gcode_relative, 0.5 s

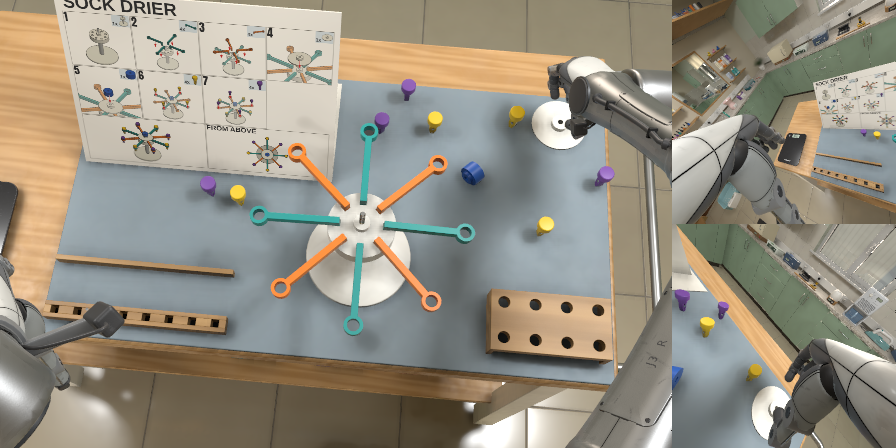R 476 -830 100, -1 2 -100, 92 -40 -1, 25, tips 15 22 122, 17 79 123, 7 47 80, -10 44 72. L 559 -49 483, 0 0 -100, -100 0 0, 104, tips 9 10 133, 25 -112 135, 6 -113 135, -11 -113 131. Base. Camera 258 -165 1165, 27 -23 -94, -64 -77 1

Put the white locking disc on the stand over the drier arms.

T1 G91 G1 X-0.6 Y-25.6 Z-53.0 A0.3 B0.1 C-11.1 S25.0
T2 G91 G1 X0.2 Y0.0 Z-0.1
